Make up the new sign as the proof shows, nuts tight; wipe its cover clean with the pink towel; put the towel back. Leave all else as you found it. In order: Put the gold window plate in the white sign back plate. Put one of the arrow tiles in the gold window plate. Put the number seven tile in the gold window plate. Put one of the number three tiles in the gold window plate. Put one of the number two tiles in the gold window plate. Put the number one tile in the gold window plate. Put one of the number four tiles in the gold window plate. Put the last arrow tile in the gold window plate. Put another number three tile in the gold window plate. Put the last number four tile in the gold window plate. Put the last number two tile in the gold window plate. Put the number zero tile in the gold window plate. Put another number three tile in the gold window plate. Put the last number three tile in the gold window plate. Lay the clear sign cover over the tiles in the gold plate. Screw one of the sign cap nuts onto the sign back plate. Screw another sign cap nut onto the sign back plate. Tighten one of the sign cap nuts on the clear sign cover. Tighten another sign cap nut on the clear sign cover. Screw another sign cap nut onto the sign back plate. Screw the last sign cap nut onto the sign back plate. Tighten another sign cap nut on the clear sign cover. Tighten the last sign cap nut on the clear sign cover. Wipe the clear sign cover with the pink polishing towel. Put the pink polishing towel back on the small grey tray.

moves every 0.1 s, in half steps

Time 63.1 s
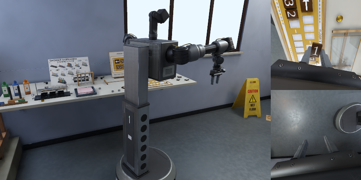C520 R675633656500600500413500451056e660540601 L538632763500600500492500600031e481542767

L494500501
B506500499
L497500500 B516500501
B528500500
R506506505499500502500 B538500500
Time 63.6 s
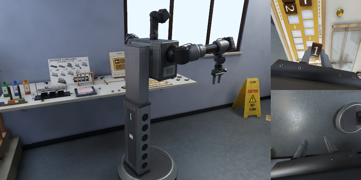C520 R680631657501600501412501452056e664540603 L543632766501600500493500600031e487543770

B548500500
B556500501
B562500501
B567500501
B570500500
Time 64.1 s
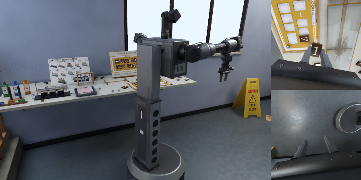C520 R704632675500600500412500452056e688540620 L567632783500600500493500600031e511543787

R504504501 B569500500
B568500500
B564500500
B556500500
B549500500
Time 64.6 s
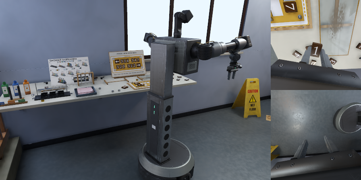C520 R732633695500600500412500452056e715540640 L595633803500600500493500600031e538543807

B539500500
B529500500
L497498498 B517500500
B506500501
B500500506
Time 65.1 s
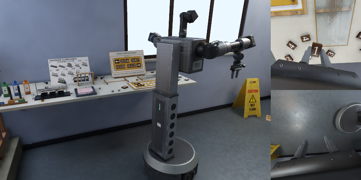C520 R743633702500600500412500452056e726540647 L606633811500600500493500600031e549543814

B499500514
B500500522
R501500506 L500502503 B500500530
L500502503 B500500538
L497500500 B500500546
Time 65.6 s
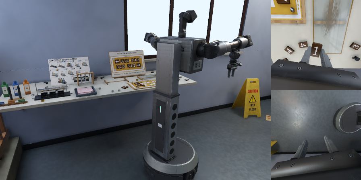C520 R738633716500600500417500445056e726540660 L592633812500600500484500599031e535543810

B500500553
R497498500 L496498499 B500500560
L497500500 B500500565
B500500570
B500500575
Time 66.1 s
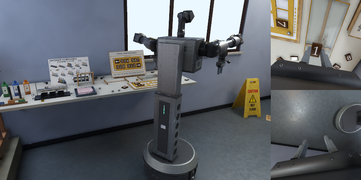C520 R721632747500600500430500428056e722540690 L558632809500600500463500593031e503543796

B500500579
B500500582
B500500585
R500500500500498500500 L498500499 B500500587
R500500500 B500500589
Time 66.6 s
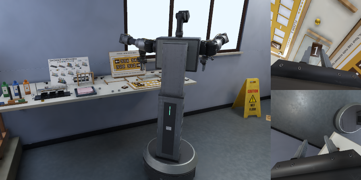C520 R689632783500600500455500411056e707540729 L515632795500600500438500578031e466543766

B500500588
B500500587
B500500587
B500500584
B500500582
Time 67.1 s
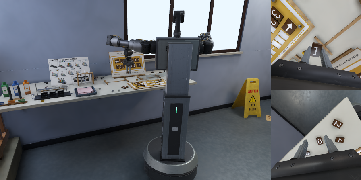C520 R645632809500600500485500401056e679540763 L476633766500600500417500555031e439543724

B500500577
B500500572
B500500567
B500500561
R503500500 L502498501 B500500555
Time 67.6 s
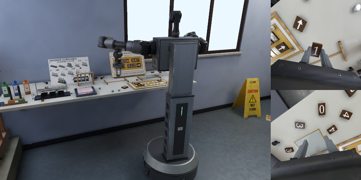C520 R605632819500600500510500401056e649540783 L452633735500600500406500533031e427543685

B500500549
R503500500 L502498501 B500500541
R503500500 B500500534
R503500500500502500500 B500500526
R503500500 L503500502 B500500517
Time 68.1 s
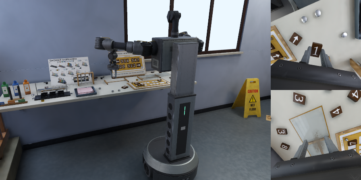C520 R583632820500600500524500403056e631540791 L443632716500600500402500519031e425543662

R504500501 B500500509
hold
L502498501
hold
hold
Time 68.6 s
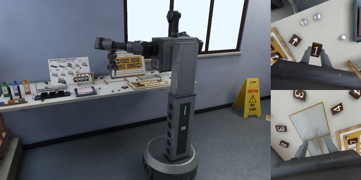C520 R580632820500600500525500403056e629540791 L442632714500600500402500517031e425543660

hold
R508502493500498500507 L513500503500510500500
R519504482500494500500 L532498508500522500500
R539510467500490500500 L564498516500542500500
R557514451500484500500 L591498524500562500500
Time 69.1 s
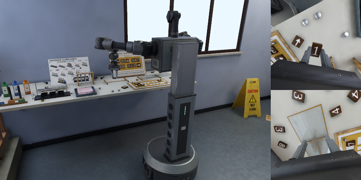C520 R584633817500600500528500404063e634540792 L447632715500600500405500530031e425542664

R575524435500480500500 L619500531500582500500
R586532425499476502500 L636500535500594500500e536482618
R583542425499476502500 L645502537500600500500e547482633
R574546433500478500500 L646504535498600499500e561488641
R553546450500484500500 L643510535500600497500e574498638
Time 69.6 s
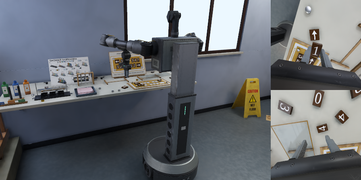C520 R602641802500600501545501411063e655544791 L478633724499600500451500587031e434539691

R535540466498490499500 L639514534500600497500
R518530484 L641520536501600498500
R508520493 L642520537500598500500
L645524537500598500500
L643526535500598500500e628520605
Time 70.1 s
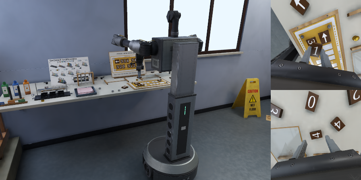C520 R606648797500600500549500413063e658548791 L512637732500600500530501596031e458542723

R500500500 L642530534501598498500e635522590
L637532533501596498500
L623538532501588498500
L608542528501576498500
L576544520500554500500
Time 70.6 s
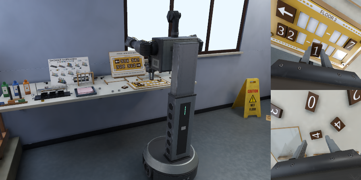C520 R607648797500600500549500413063e658548791 L543646740500600500587500550031e489549740

L547542512500534500500
L521532506501516498500
L506524499501506498500
L500512500
hold
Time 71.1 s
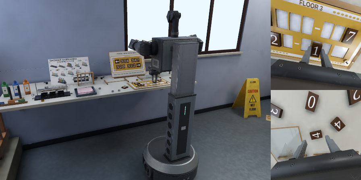C520 R606648797500600500549500413063e658548791 L549653742500600500594500535031e495555742

L500500500
hold
hold
hold
hold
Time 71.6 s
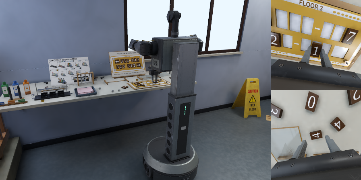C520 R606648797500600500549500413063e658548791 L549653742500600500594500535031e495555742

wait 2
L498500499
L498504499
L498508499
L501514498
L501516498
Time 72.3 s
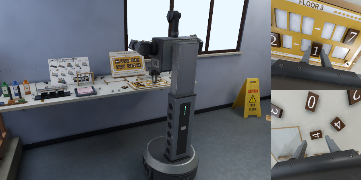C520 R606648797500600500549500413063e658548791 L549654742500600500593500535031e495556742

L500516500
L499512502
L500508500
hold
hold
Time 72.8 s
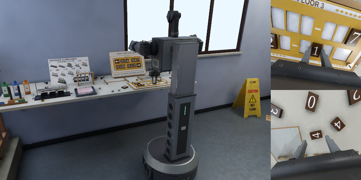C520 R606648797500600500549500413063e658548791 L549657742500600500594500535031e496558742

hold
R498504499
R501512498
R501526498500498500500
R504536498
R501542498e495522503
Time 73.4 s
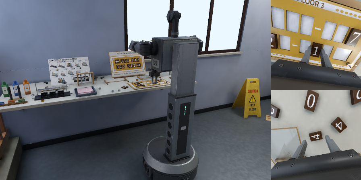C520 R607652797500600500550499413063e658551791 L549657742500600500594500535031e496558742

R500538500502500501500e493520502
R500530500
R498518499
hold
R500502500
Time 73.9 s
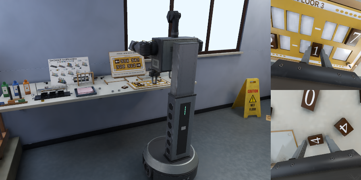C520 R607658797500600500550500413063e657554791 L549657742500600500594500535031e496559742

R500500500
R500500500500500500474 L500500500500500500510
L500500500500500500509
hold
hold
hold
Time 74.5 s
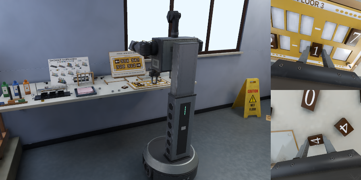C520 R607658797500600500550500413047e657554791 L549657742500600500593500535040e496559742

hold
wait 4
R500492500 L498492499
R498484499 L498482499
R497468498 L491468498500494500500
R491456493 L479456494500484500523
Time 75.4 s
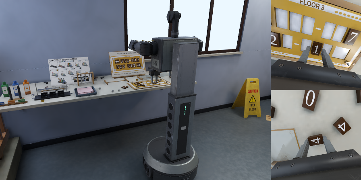C520 R607655797500600500550500413047e657553791 L548653741500600500593500538040e495556742

R471448482500502500500 L453450485500464500500
R447450468 L426452474500444500500
R416458451498504499500e427474508 L395460465500422500500e395464462
R397468440498506499500e401482508 L376470460500406500500e382470446
R382478433500508500500e385490506 L363476457500396500500
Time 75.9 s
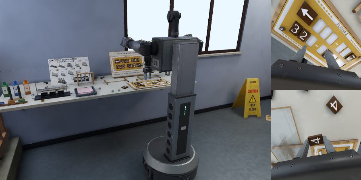C520 R593645789500600500547500412047e646546792 L530644735500600501565499576063e476548735

R380484429500508500500e376496498 L361482456500394500500
R379488427500508500500e374502491 L363486454499394502500
R377492427499508502500e373504483 L363492454499394502500
R377498427499508502500e370510473 L363498454500392500500
R378502428500506500500e371510466 L364502455500394500500
